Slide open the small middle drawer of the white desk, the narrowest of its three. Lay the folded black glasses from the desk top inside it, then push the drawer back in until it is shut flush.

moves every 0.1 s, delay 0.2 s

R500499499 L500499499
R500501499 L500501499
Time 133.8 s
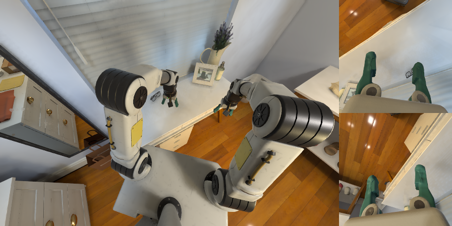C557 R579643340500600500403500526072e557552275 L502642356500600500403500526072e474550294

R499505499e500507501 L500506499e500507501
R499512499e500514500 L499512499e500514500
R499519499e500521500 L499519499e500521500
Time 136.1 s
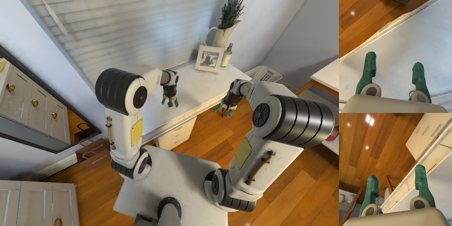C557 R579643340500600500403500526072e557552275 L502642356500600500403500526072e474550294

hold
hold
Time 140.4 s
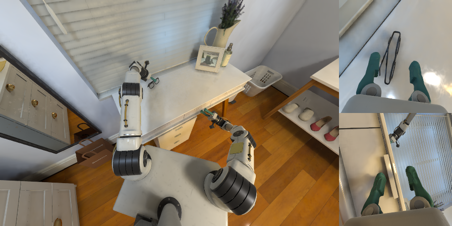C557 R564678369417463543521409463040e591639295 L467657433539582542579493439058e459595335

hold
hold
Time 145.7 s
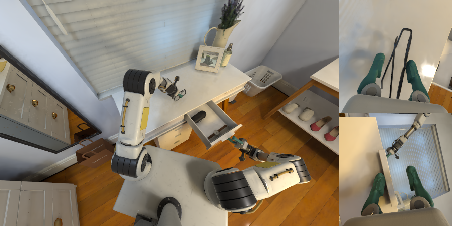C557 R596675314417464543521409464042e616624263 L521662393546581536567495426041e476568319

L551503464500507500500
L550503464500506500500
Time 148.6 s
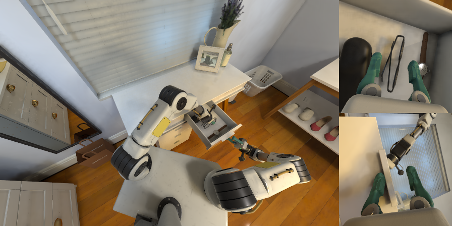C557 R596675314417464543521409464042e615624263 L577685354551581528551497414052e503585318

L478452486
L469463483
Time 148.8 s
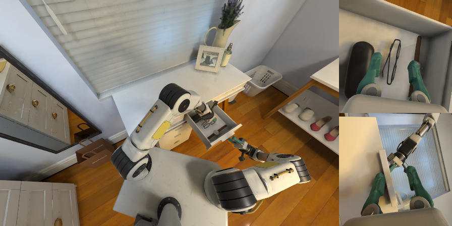C557 R596675314417464543521409464042e615624263 L576675354552581528551497414052e504577311

L467472481500500500520
L471481484
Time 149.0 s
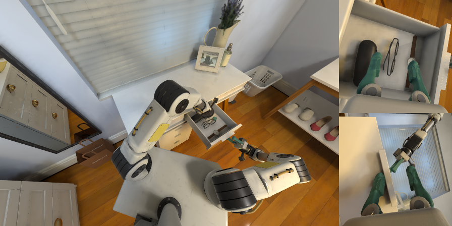C557 R596675314417464543521409464042e615624263 L572666351552581528551497414052e502569305

L479487487
L488494492
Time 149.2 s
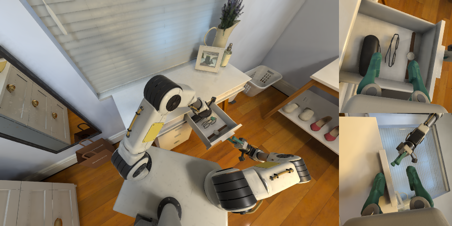C557 R596675314417464543521409464042e615624263 L566661348552581528551497414052e496563303

L494498496
hold
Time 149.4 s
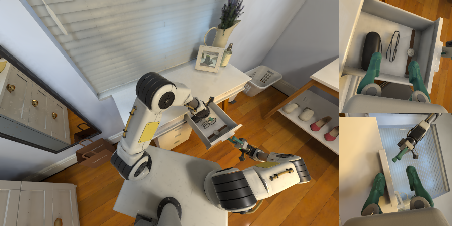C557 R596675314417464543521409464042e615624263 L563659346552581528551497414060e491560302

hold
hold
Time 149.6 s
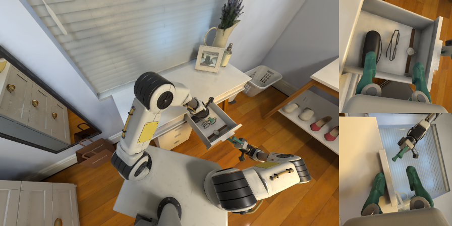C557 R596675314417464543521409464042e615624263 L562659345552581528551497414072e490559301

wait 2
R499499500
R498501502
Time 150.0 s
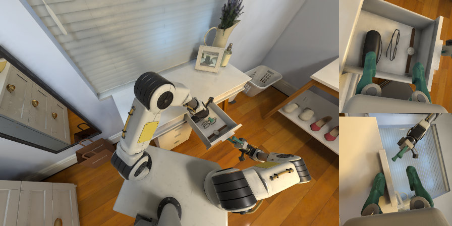C557 R596675314417464543521409464042e615624263 L562659345552581528551497414072e490559301

R495503508
R490505515
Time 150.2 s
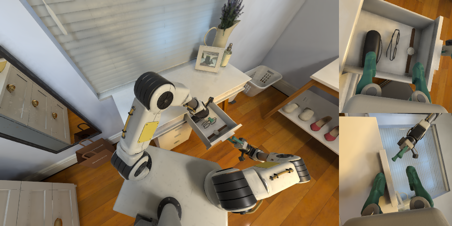C557 R596675315417464543521409464040e615624263 L562659345552581528551497414072e490559302

R484505524
R480503532
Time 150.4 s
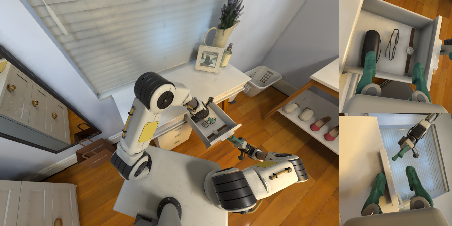C557 R595676317417463542521409463039e615625264 L562659346552581528551497414072e490559302

R475501540e492508518
R471500546
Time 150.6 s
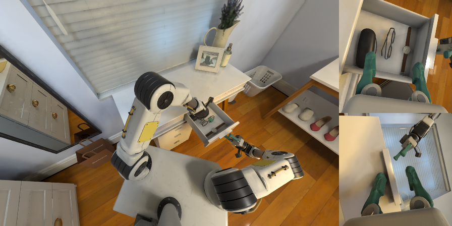C557 R593677321417463542522410463039e614626267 L562659346552581528551497414072e490559302

R469499548
R469498549
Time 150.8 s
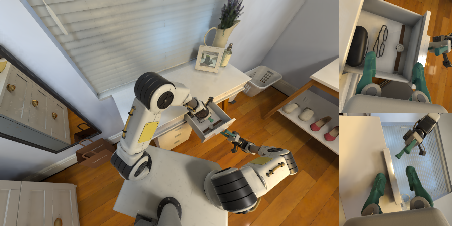C557 R588677329417463542522410463039e613628270 L562659346552581528551497414072e490559302

R469498549
R469498550
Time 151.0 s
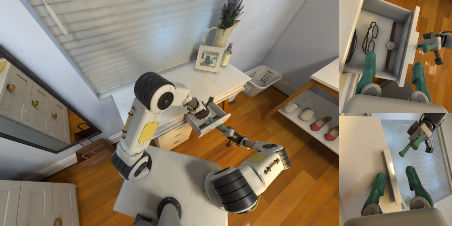C557 R582677339417463542522410463040e610629275 L562659346552581528551497414072e490559301

R469499549
R471499547
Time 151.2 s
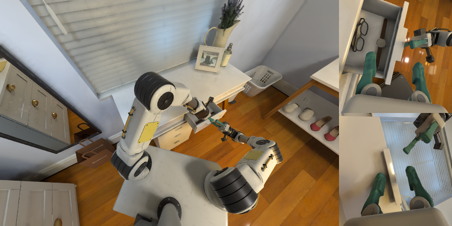C557 R577677348417463542522410463040e607631281 L562659346552581528551497414072e490559301

R474499542
R477499536
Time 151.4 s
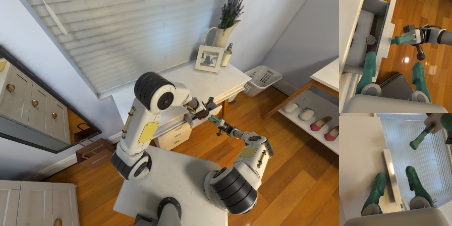C557 R572677357417463542522410463040e602634286 L562659345552581528551497414072e491559301

R482499528
R485498523
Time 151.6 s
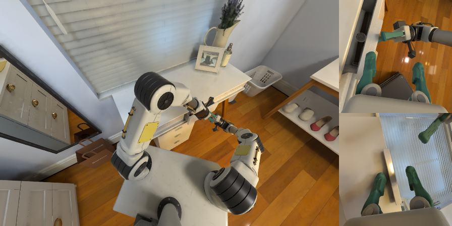C557 R567677365417463542522410463040e597637291 L562659345552581528551497414072e491559301

R489498517
R491499513
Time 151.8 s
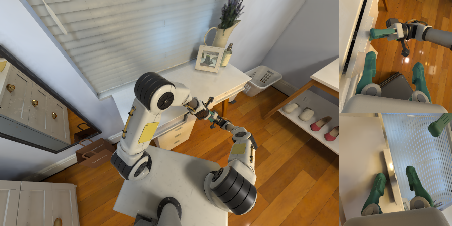C557 R564677370417463542522410463040e592639294 L562659345552581528551497414072e491559301

R494499508500501500500
R495499505
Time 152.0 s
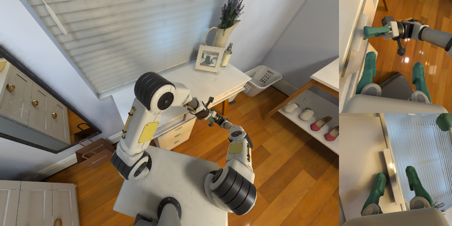C557 R562677374417463542522409463040e589641296 L562659345552581528551497414072e491559301

R496499504
R497499503
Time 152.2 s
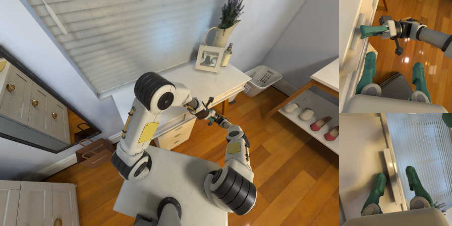C557 R561677375417463543521409463040e587643297 L562659345552581528551497414072e491559301

R497499503
hold
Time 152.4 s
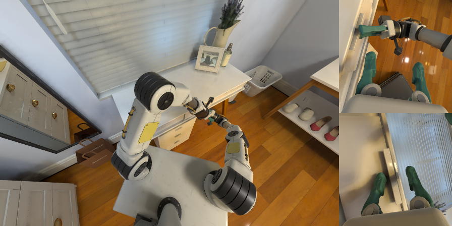C557 R561677376418463543521409463040e586643297 L562659345552581528551497414072e491559301

R497499502
hold
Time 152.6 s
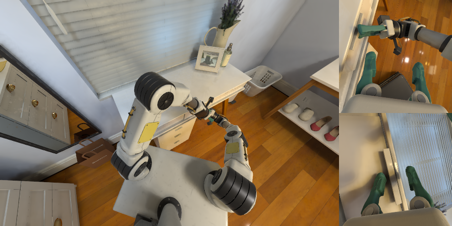C557 R561677377417463543521409463040e585644298 L562659345552581528551497414072e491559301

R497498502
R497498502
